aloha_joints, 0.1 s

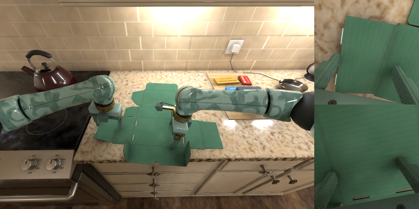R joints 82 28 -97 100 102 -82 10, 438 -64 16, 1 17 -99, 100 -6 0, 100. L joints 74 38 -83 97 106 -114 93, 474 209 32, 1 14 -99, -6 -99 -14, 85. Torso joints 386. Base. Head 0 46. Camera 129 1 510, 70 0 -72, 0 -100 0
[1.297, 0.660, -1.442, 1.695, 1.856, -1.994, 1.617, 0.77, 1.426, 0.488, -1.696, 1.740, 1.779, -1.437, 0.175, 0.91, 0.386, 0.000, 0.000, 0.000, 0.001, 0.799]

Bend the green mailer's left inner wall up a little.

[1.328, 0.661, -1.419, 1.717, 1.922, -1.988, 1.618, 0.75, 1.408, 0.488, -1.699, 1.737, 1.745, -1.417, 0.173, 0.91, 0.385, 0.000, 0.000, 0.000, 0.001, 0.799]
